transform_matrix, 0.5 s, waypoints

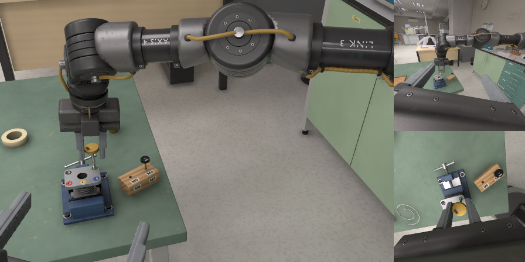R 729 -168 129, 10 1 -100, -84 -54 -8, 29. L 500 173 365, 21 -97 -7, -96 -20 -18, 110. Camera 300 404 686, 27 -76 -59, -94 -34 2
right matrix: 0.533 -0.840 0.096 0.729 -0.845 -0.535 0.007 -0.168 0.045 -0.084 -0.995 0.129; gripper: 0.029
left matrix: -0.163 -0.963 0.214 0.500 -0.106 -0.198 -0.974 0.173 0.981 -0.182 -0.070 0.365; gripper: 0.110

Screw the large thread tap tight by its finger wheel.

right matrix: -0.599 -0.795 0.095 0.729 -0.798 0.603 0.016 -0.168 -0.070 -0.067 -0.995 0.129; gripper: 0.024
left matrix: -0.163 -0.963 0.214 0.499 -0.106 -0.198 -0.974 0.172 0.981 -0.182 -0.070 0.365
